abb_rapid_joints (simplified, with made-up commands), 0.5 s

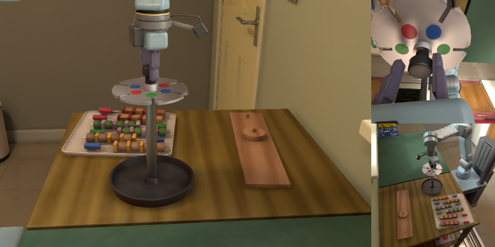R joints -15 15 6 75 -37 110 148, 497 152 268, 0 -1 -100, 29 -96 1, 45. Torso joints 510. Base. Camera 473 -604 510, 11 90 -42, 99 -11 2
MoveAbsJ [-14.9,14.8,6.0,75.5,-37.5,109.9,148.5], v10, fine, tool0;
g_MoveTo 45.0;
Set_torso [510.5];
Set_base [0.0,0.0,0.0];

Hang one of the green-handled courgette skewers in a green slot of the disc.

MoveAbsJ [-15.6,15.7,7.7,67.0,-45.3,121.7,130.4], v100, fine, tool0;
g_MoveTo 22.0;
Set_base [0.0,0.2,0.0];
